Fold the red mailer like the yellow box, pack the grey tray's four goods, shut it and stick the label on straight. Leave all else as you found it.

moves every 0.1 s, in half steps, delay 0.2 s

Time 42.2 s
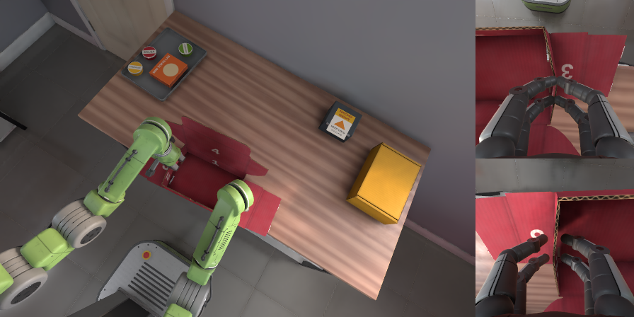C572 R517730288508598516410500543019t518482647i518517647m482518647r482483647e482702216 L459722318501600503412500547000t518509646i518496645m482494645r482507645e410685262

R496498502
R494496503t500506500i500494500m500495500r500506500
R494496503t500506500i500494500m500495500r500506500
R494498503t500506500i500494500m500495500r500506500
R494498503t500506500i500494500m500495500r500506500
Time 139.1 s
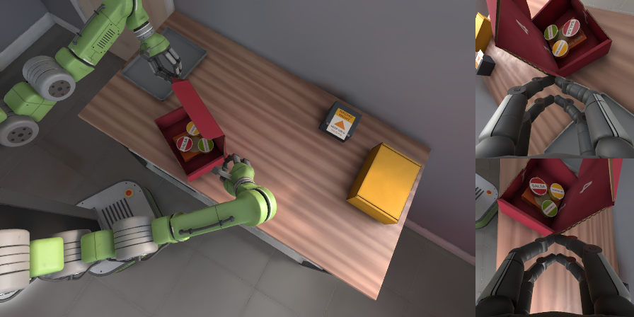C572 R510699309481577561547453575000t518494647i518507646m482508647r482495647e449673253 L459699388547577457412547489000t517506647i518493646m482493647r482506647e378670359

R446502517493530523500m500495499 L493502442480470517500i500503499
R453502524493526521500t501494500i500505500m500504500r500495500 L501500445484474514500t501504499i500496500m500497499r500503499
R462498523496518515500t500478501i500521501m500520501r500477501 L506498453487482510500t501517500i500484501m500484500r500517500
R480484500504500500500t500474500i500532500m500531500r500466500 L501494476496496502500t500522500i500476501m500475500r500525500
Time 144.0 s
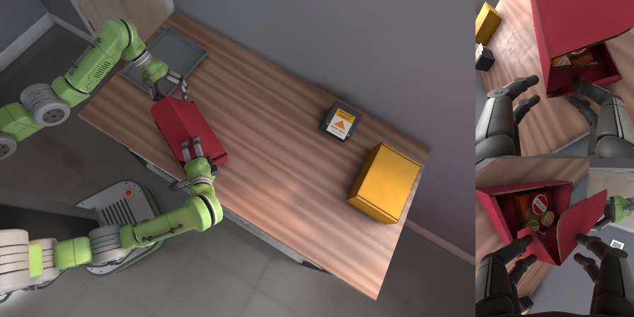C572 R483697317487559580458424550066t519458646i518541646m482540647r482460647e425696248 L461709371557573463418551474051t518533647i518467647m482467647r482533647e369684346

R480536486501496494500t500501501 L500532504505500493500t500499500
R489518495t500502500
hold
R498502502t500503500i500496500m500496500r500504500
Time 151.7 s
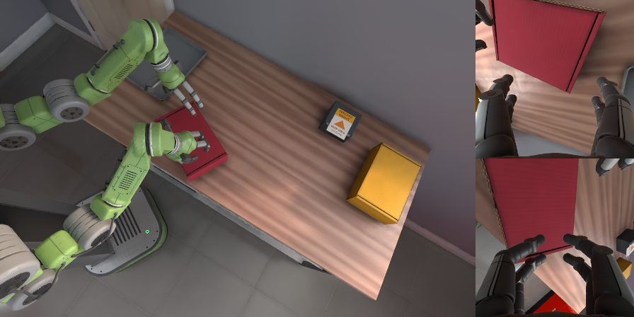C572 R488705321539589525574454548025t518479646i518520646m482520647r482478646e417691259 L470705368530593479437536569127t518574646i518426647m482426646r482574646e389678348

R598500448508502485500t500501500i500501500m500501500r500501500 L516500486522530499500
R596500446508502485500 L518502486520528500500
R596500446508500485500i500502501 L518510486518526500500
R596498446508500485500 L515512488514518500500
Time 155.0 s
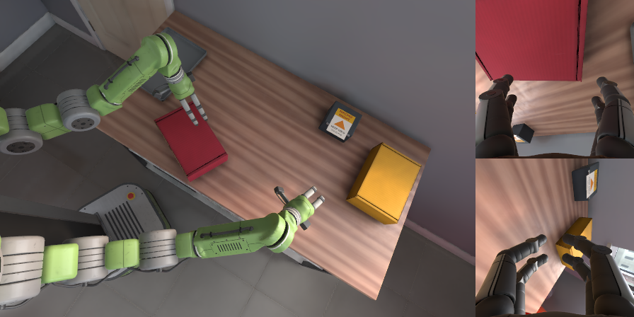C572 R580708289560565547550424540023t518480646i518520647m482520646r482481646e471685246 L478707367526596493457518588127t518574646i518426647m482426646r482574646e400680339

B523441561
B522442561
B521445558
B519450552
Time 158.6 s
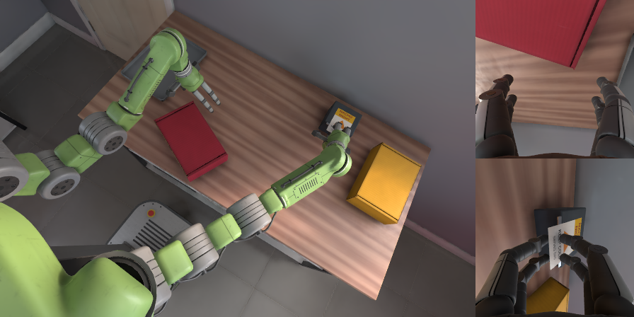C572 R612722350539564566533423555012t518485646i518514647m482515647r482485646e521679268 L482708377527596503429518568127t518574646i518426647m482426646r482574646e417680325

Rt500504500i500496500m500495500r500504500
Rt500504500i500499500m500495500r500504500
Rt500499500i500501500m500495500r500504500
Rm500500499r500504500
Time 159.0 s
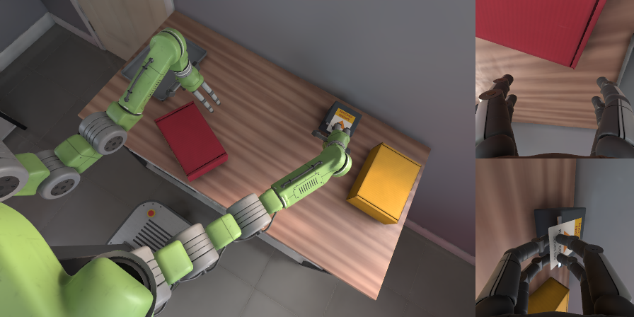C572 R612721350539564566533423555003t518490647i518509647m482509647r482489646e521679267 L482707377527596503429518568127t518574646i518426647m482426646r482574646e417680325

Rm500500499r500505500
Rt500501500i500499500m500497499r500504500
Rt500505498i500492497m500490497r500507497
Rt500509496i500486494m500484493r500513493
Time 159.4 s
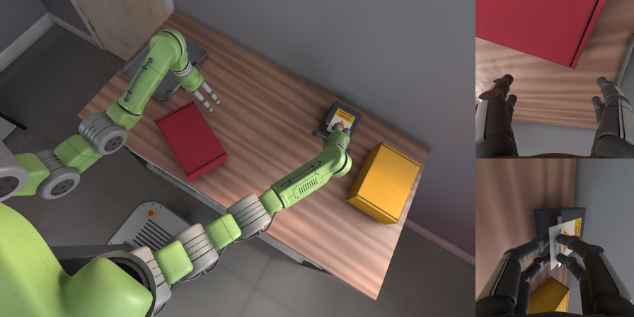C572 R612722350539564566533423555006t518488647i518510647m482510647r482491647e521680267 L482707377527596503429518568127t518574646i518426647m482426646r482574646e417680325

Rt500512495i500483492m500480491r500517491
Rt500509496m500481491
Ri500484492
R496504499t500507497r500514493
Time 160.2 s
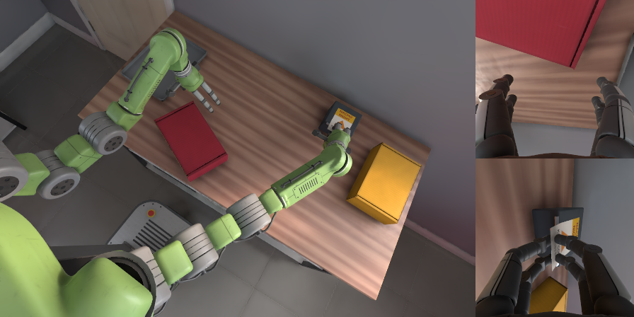C572 R612720350540563566533423554000t518493645i518507646m482507647r482494646e521679268 L482707377527596503429518568127t518574646i518426647m482426646r482574646e417680325

R496502499i500486493
R496500499
hold
R494496497
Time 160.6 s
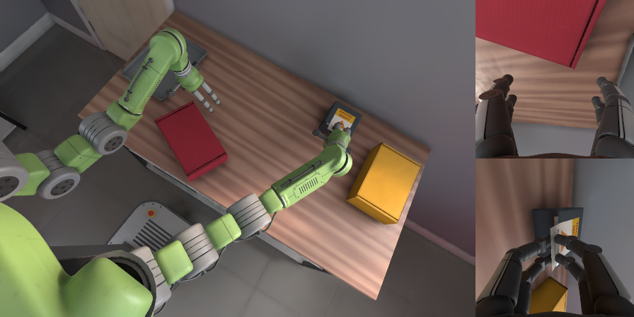C572 R612720350540564566533423555000t518493645i518507646m482507646r482494646e521679268 L482707377527596503429518568127t518574646i518426647m482426646r482574646e417680325

R491472495
R487442492
R482418488
R485414490r500512494
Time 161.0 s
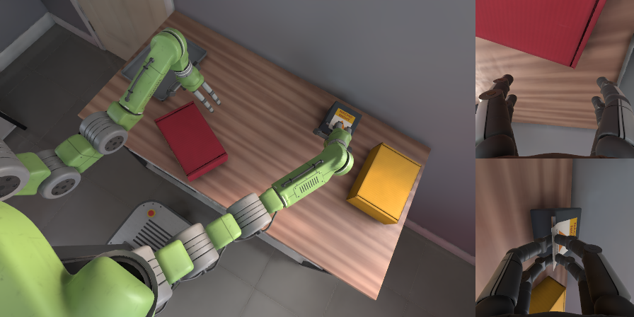C572 R612715350539564566533423555000t518494644i518506645m482506646r482495645e521679267 L483708377527596502429518568127t518574646i518426647m482426646r482574646e417680325

R489418493
R494426497
R496454499
hold
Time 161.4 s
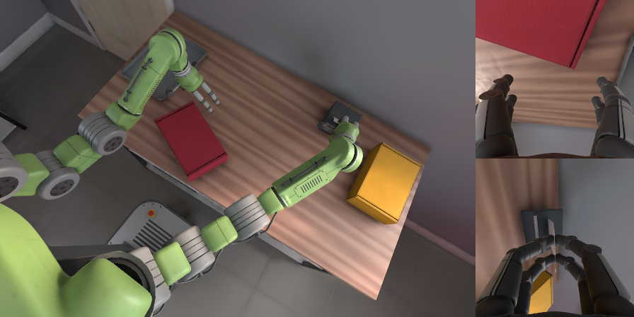C572 R609699348540564566533423555000t518494644i518506645m482506646r482495645e520674267 L482707377527596503429518568127t518574646i518426647m482426646r482574646e417680325

R496496499
hold
B500501499
Rm500483491r500511495 B498507495
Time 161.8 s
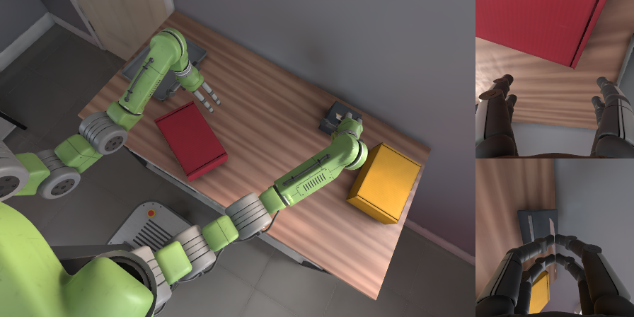C572 R609697348539564566533423555000t518494644i518506645m482506646r482495645e520673267 L482708377527596503429518568127t518574646i518426647m482426646r482574646e417680325

B495519488
B492533479
B489546471
B487556465
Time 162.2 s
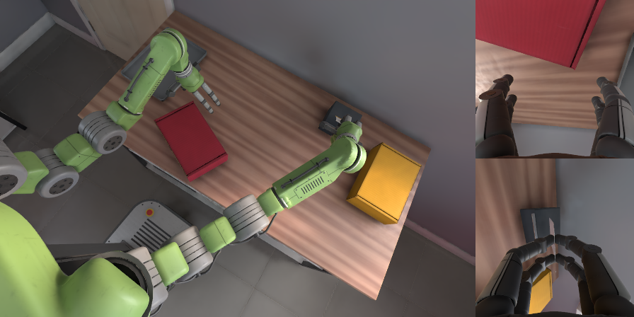C572 R607698344541564565535423554000t518494644i518506645m482506646r482495645e514673266 L481708376526596502431517571127t518574646i518426647m482426646r482574646e413680327

B486562461
B486562460
B487560461
R506504497 B488555465
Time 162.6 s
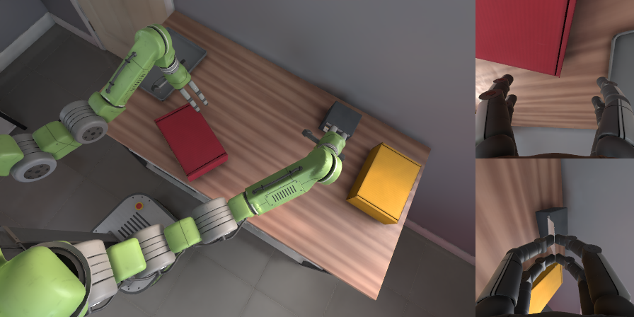C572 R592696332548564560540423550000t518494644i518506645m482506646r482495645e493673264 L470707378527596499440518578127t518574646i518426647m482426646r482574646e399680335

B489547470
B492534478
B495521486
hold
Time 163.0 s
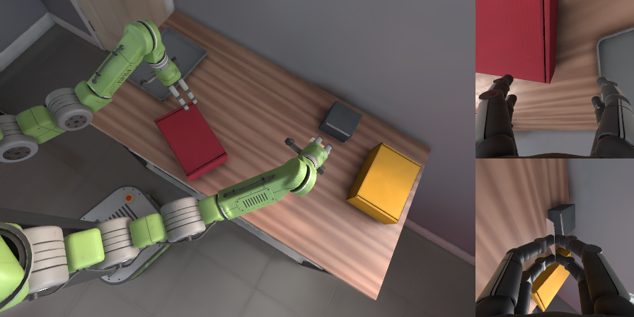C572 R580696324553564555544423546000t518494644i518506645m482506646r482495645e476673264 L463708380527596496447518583127t518574646i518426647m482426646r482574646e389680344

hold
hold
hold
hold
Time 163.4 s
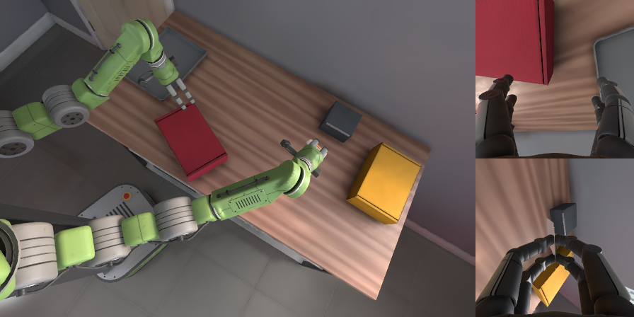C572 R581697322554564555545423546000t518494644i518506645m482506646r482495645e475673264 L464708380526596496447518583127t518574646i518426647m482426646r482574646e388680345

Ri500486493m500482490r500510496
hold
hold
hold
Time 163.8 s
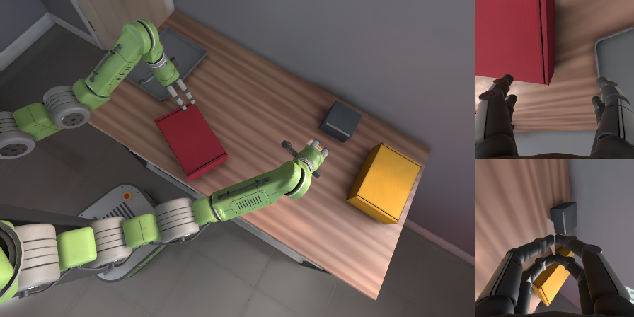C572 R580696322554564555545423546000t518494644i518506645m482506646r482494645e474673264 L463707380527596496447518583127t518574646i518426647m482426646r482574646e387680344

hold
R450496506500502500500
R401492516500506500500
R375494519500506500500
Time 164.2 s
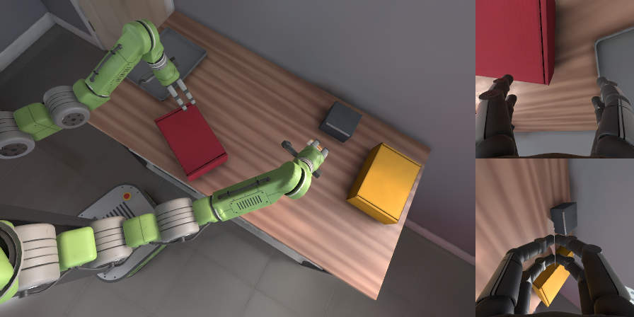C572 R577697322554564555545423545000t518494644i518506645m482506646r482494645e472675264 L464708380526596496447518583127t518574646i518426647m482426646r482574646e387680344

R377490519500506500500
R379494519500506500500
R382496521500506500500
R382498521500506502500
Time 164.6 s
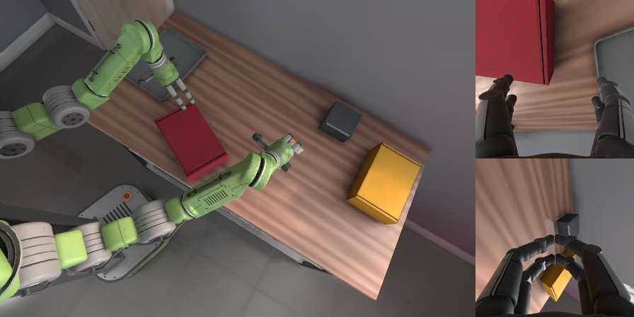C572 R553695327557564552547423543000t518494644i518506645m482506646r482494645e453687264 L463707380527596496447518583127t518574646i518426647m482426646r482574646e388680344

R381496519500506502500
R379494519498506500500
R379494519498506500500
R379496519500506502500
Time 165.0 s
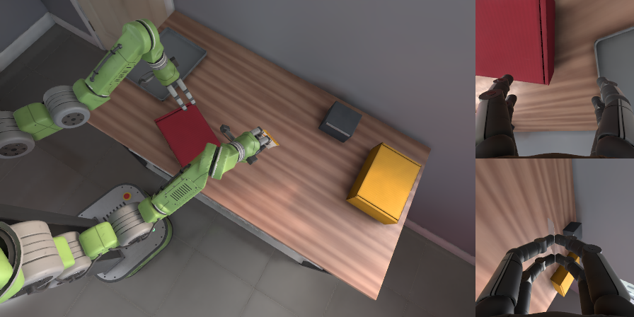C572 R529695331559564549549423541000t518494644i518506645m482506646r482494645e437693262 L463708380526596496447518583127t518574646i518426647m482426646r482574646e388680345

R379496519500506502500
R381496519500506502500
R381494519500506500500
R381496519500506500500
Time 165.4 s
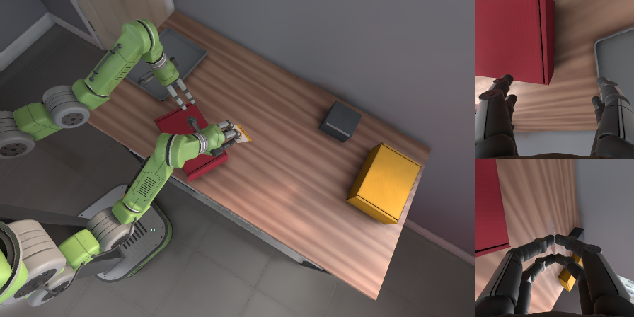C572 R505694335561564546551423539000t518494644i518506645m482506646r482494645e423696258 L463707380527596496447518583127t518574646i518426647m482426646r482574646e388680345

R381500519500506502500
R383512518500506502500
R391524517500506502500
R429538509
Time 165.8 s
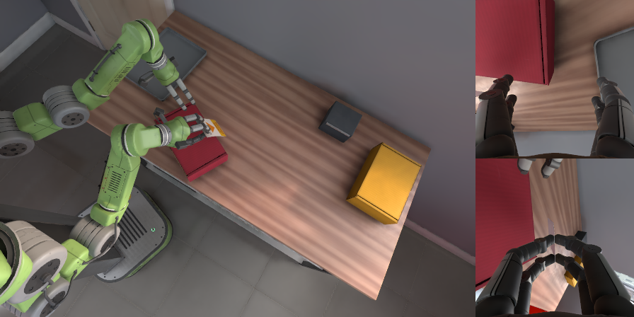C572 R481694339563564543553423536000t518494644i518506645m482506646r482494645e414697254 L463707380527596496447518583127t518574646i518426647m482426646r482574646e388680345

R468544500498502500500
R485544492
R480540486 L501500494
R476540485 L513510472497502504500
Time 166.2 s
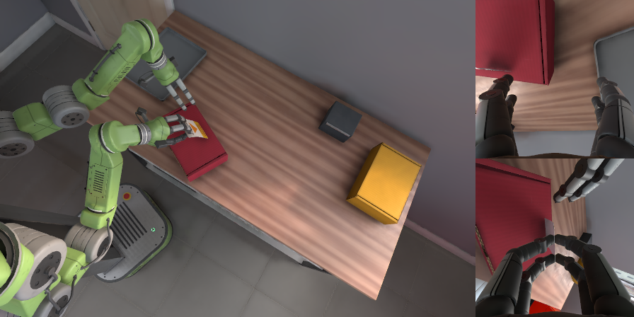C572 R471703340564564541553423536000t518493645i518506645m482506646r482493646e411700249 L463708380527596496447518583127t518574646i518426647m482426646r482574646e388680345

R476540485t500507497 L526522450493502511500
R480540486 L533532438492502513500
R482542488500500502500i500488494 L531538438492502513500
R491532493495500511500m500484491 L517546441494504513500
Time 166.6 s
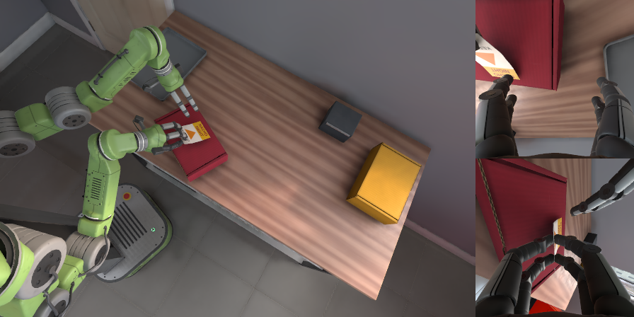C572 R467711337564564542553423536000t518493645i518505645m482505646r482493646e409702243 L468712372521598492447518583127t518574646i518426647m482426646r482574646e392679342

R498522496488500518500 L504550451493502511500
R500508500490500513500 L494546468495502507500
L492534487
R498500498 L496516497
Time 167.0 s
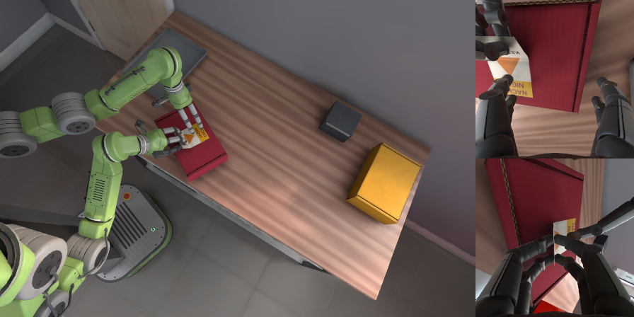C572 R466717336559572538560430540000t518493645i518505645m482505646r482493646e409702244 L469722362513598487447517583127t518574646i518426647m482426646r482574646e394681339

L496510497
Li500502501
Li500503501m500501501
hold
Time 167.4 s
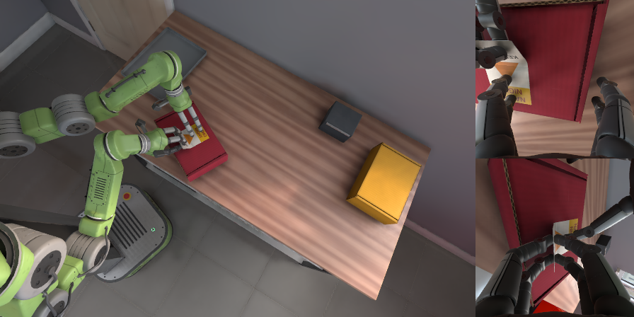C572 R466717336558572538560431540000t518493645i518505645m482505646r482493646e409702244 L469723362514598486447519583127t518574646i518424646m482425646r482574646e393682339

hold
Re500510502 Li500503501m500502501
R498498496
Li500504502
hold
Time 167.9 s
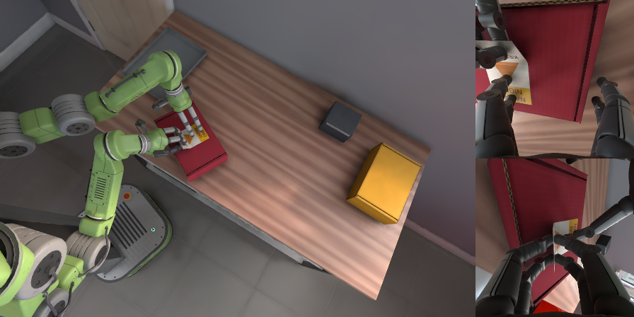C572 R466717336558572538560431540000t518493645i518505645m482505646r482493646e409702244 L469723362514598486447520583127t518574646i518425646m482425646r482574646e393682339

hold
R504492501493502511500t500504498i500494497m500492496r500506497 Lm500502501
R508486503485504522500t500501500i500499500m500499500r500501500 L498508498
R506486501481502528500t500499500i500501500m500501500r500499500 L498508498i500504502m500502501
R498490498481502528500
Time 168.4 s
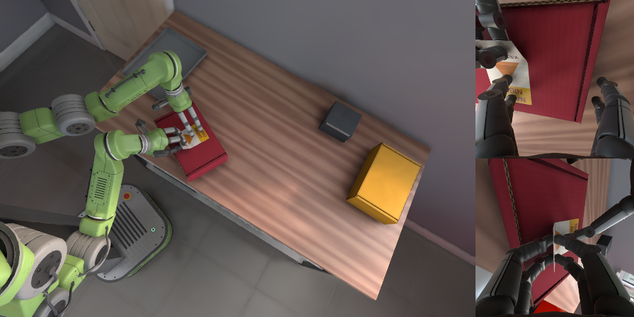C572 R466716336555576535564435541000t518493645i518505645m482505646r482493646e411700249 L469723361514598486447519583127t518574646i518425646m482426647r482574646e393682339

R491492493483500528500t500499499m500501499r500499499 Lm500503501
R485490490485500524500t500501499m500499500r500501499 Li500505502
R478486485488500518500t500496499i500506500m500506500r500495499
R476488483492500513500t500487501i500515501m500515501r500487500 Li500507502
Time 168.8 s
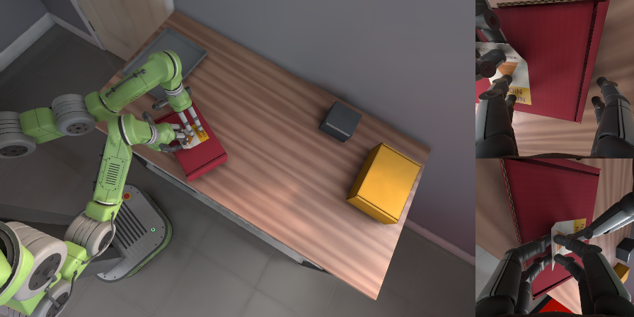C572 R466716336538589524575454548000t518491645i518506645m482506646r482491646e415693257 L469723362514598485448520583127t518574646i518424646m482425647r482574646e393682339

R480490488t500478501i500522501m500523500r500479499 Li500508503
Rt500477500i500517500m500517500r500478499 Li500509503
R492496497t500481500i500508500m500508500r500480499 L498506500504496503500m500504501
R494496497t500488499i500501500r500486499 L498506502i500509503m500505501
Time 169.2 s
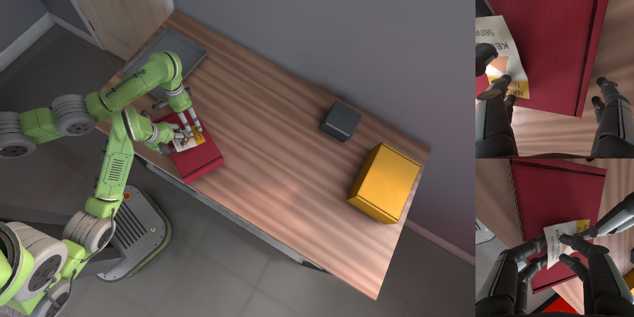C572 R463714333532593520578462550028t518478646i518523646m482523646r482481646e415690257 L469723361514598485449520584127t518574646i518424645m482424646r482574646e393682339

Rt500502500i500495499m500495499r500503500 Lm500505502
Rt500513499i500489497m500489497r500513498 Lm500505502
Rt500518498i500484495m500483495r500520496 Li500510504
Rt500513498i500487497m500487496 Lm500506502
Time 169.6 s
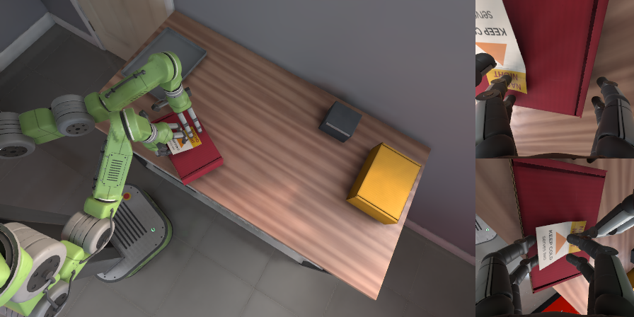C572 R462714333532593520578463550042t518467645i518525645m482525646r482472645e415690257 L469723361513598485449520584127t518574646i518424645m482424646r482574646e393682339

Rt500498502i500509503m500509503r500493503 Li500510504m500506502
Ri500514505m500514505r500487505 Li500510504m500506503
Rr500486505 Li500511504m500506503
R504498503500498500500t500493501i500510501m500510501r500485502 L503506506
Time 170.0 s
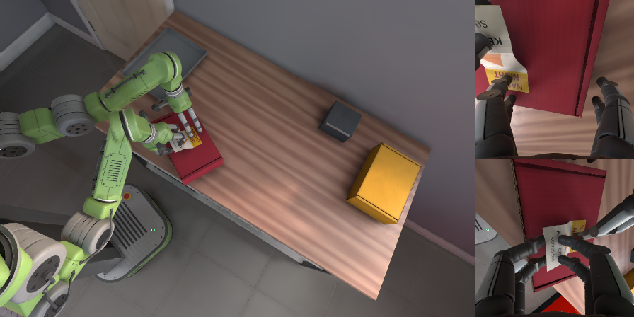C572 R462714333532593520578463550024t518478645i518518645m482518645r482481644e415690257 L469723361513598485449520583127t518574646i518425646m482425646r482574646e393682339

R509496507500496500500t500498500i500502500m500502500r500491501 L505506507504498501500m500507503
R509498507500494502500t500495500i500504500m500504500r500489500 L507506509506496501500
R506502503498492502500t500498500i500502500m500502500r500494500 L507508509506496501500i500511504
R502502502496490502500t500496500i500503500m500503500r500494499 L505510507
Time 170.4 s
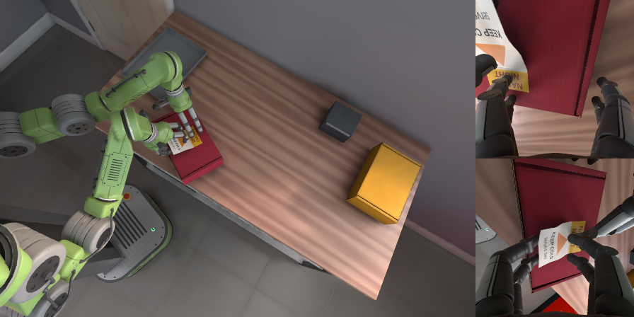C572 R463713334531593520577463551042t518470647i518529647m482529647r482467648e416689258 L470723361514598485449520584127t518574646i518425646m482425647r482574646e394681339

R500502502497490504500r500496499 L503512506m500507502
Rr500497499 L503512506
Rr500499500 Li500512504
Rr500503500 Li500513505
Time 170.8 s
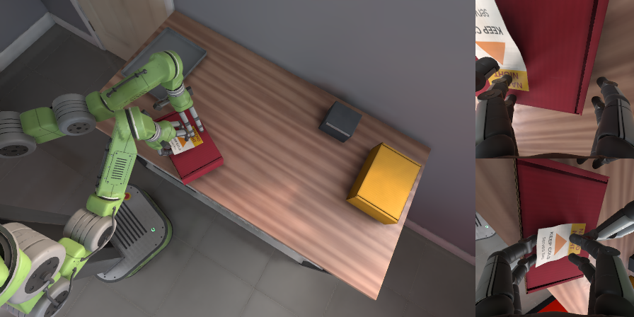C572 R463714335528594521575466557047t518468647i518531647m482531647r482463647e417689259 L471723362515598485450520584127t518574646i518425646m482426646r482574646e394682340

R500500500t501500500r500505500
Rt500501500r500505500 Lm500507503
hold
R502502502t500501500 Li500514505
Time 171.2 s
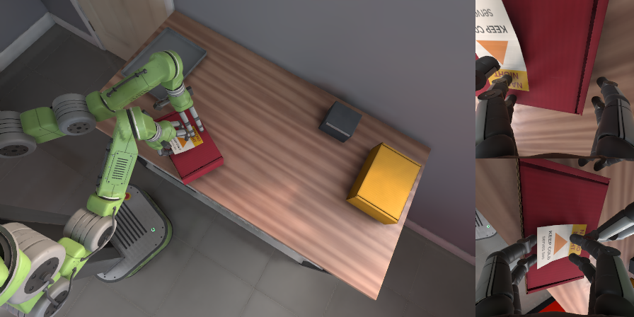C572 R463714334527594521575466557049t519466647i518532647m482532647r482465647e417689259 L471723362515598485450521584127t518574646i518425646m482426646r482574646e394682340

R504504503
hold
hold
hold
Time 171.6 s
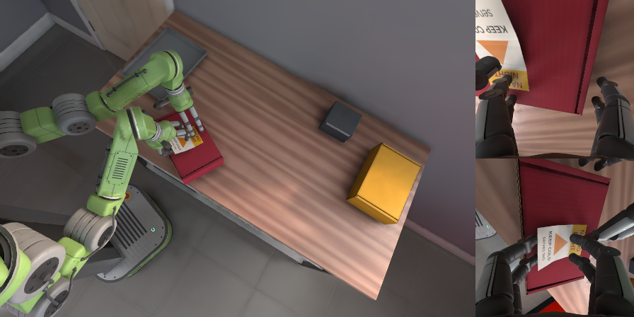C572 R463714335527594521575466557048t519467647i518532647m482532647r482467647e417689260 L471723362515598485450521584127t518574646i518425646m482426647r482574646e394682340

R498504502495496507500t500499500i500502500m500502500r500499500 Li500515504
R498508502489494511500t500498500i500503500m500503500r500498500
R496508502490496513500t500497500i500504500m500504500r500497500
R494508499491498511500t500498500i500502500m500502500r500498500
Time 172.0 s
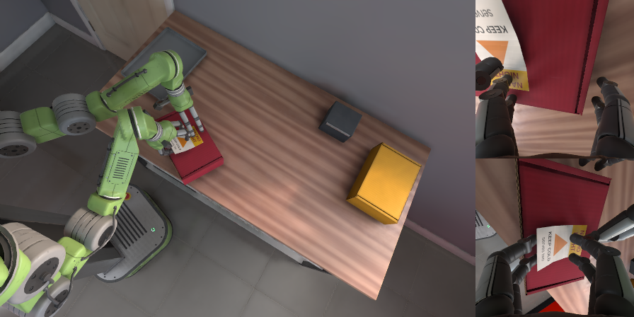C572 R463715335524595519575469559049t519467647i518532647m482532647r482467647e418687261 L471723362515598485450521584127t518574646i518425646m482426647r482574646e394682340

R489502495493500509500t500496500i500504500m500504500r500496500
R487500494495500505500 Li500515505m500507502
R489500495
hold
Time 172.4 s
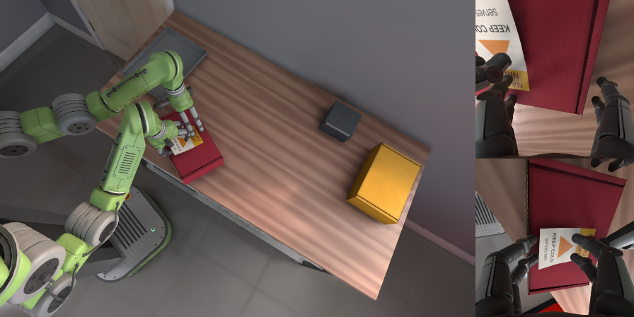C572 R461716334517598513576478561056t519463647i518536647m482536647r482464647e419685263 L471723362515598485450521584127t518574646i518426646m482426647r482574646e394682340

R500500500500500502500 Lm500506502
hold
hold
hold
